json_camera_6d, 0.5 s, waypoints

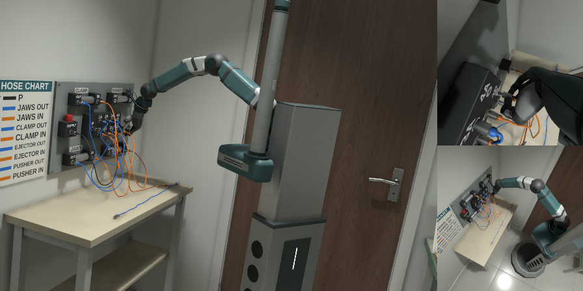R -441 -54 1992, -72 65 -22, 22 52 82, 0, tips 19 34 106, 19 56 108, 6 37 72. Base. Camera 602, 15 -97 -18
{"arm": {"position": [-0.441, -0.054, 1.992], "rotation": [-0.652, -0.549, 0.523, 0.223, 0.520, 0.824], "gripper": 0.000, "thumb": [0.019, 0.034, 0.106], "index": [0.019, 0.056, 0.108], "middle": [0.006, 0.037, 0.072]}, "base": [0.000, 0.000, 0.000]}

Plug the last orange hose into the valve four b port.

{"arm": {"position": [-0.448, -0.055, 1.994], "rotation": [-0.652, -0.550, 0.522, 0.221, 0.521, 0.825], "gripper": 0.000, "thumb": [0.020, 0.047, 0.099], "index": [0.022, 0.043, 0.100], "middle": [0.006, 0.037, 0.072]}, "base": [0.000, 0.000, 0.000]}
